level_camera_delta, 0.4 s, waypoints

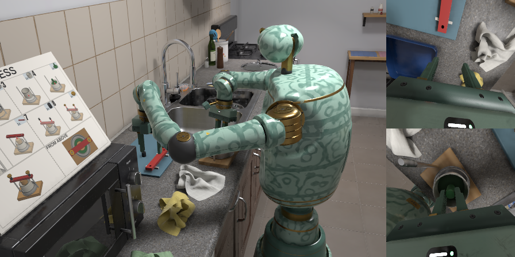R 88 628 1391, -12 99 -12, -69 1 73, 21. L -172 585 1202, -1 100 0, 95 1 -30, 57. Base. Camera 726, -1 39 92, 100 4 0

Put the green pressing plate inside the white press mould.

R500508500500500500480 L500500500 B500500500
